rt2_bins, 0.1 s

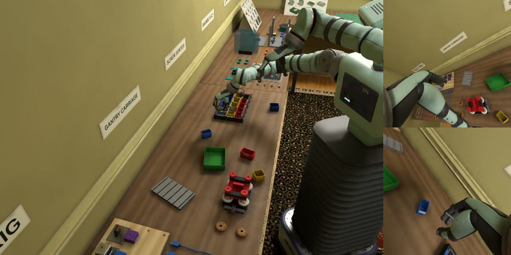R 513 -407 143, 0 0 -100, 94 -34 0, 16, tips 12 25 105, 20 53 105, 5 54 105. L 469 -7 514, 0 0 -100, -100 0 0, 81, tips 13 10 103, 18 -89 104, 3 -90 105. Base. Camera 937 825 985, -17 -79 -59, -97 24 -4

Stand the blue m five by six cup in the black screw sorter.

0 128 128 128 128 128 128 204 128 128 128 128 128 128 128 128 128 128 128 128 128 128 128 0 128 128 128 128 128 128 128 128 128 136 142 126
